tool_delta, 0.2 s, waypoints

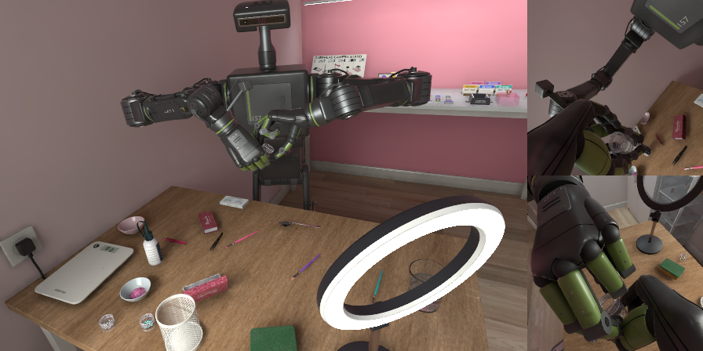R -24 344 764, 35 78 52, 46 34 -82, 1, tips 18 32 123, 17 49 124, 6 46 60, -10 43 56, -22 42 51. L -10 297 758, -56 83 -2, 72 48 -51, 44, tips 15 -17 125, 24 -76 125, 6 -76 125, -10 -40 66, -21 -39 59. Base. Camera 621, -4 45 89, 100 8 0

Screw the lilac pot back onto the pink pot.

R500500500500500500499t502523492i504480490m500499502r500500501l500500500 L499500500500500500501t500500500i500499500m500498500r500500499l500500500 B500500500
